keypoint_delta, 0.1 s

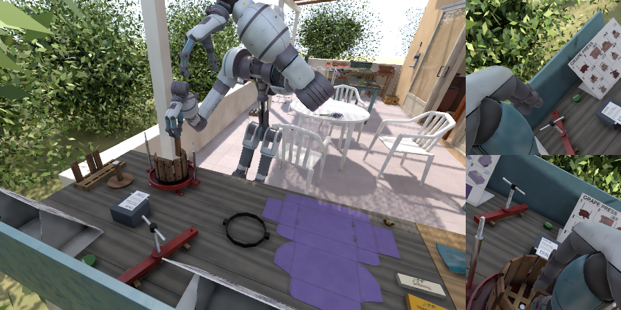R -279 473 1042, 9 99 -14, -36 -10 -93, 3, tips 22 46 152, 29 69 154, 6 68 154. L -110 110 804, 0 100 0, 67 0 75, 119, tips 21 14 152, 30 -130 154, 6 -130 154. Base. Camera 743, 2 49 87, 100 -4 0

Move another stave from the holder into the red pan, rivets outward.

R499530499500499498504501506t502514495i500491497m500495497 L500500500 B500500500
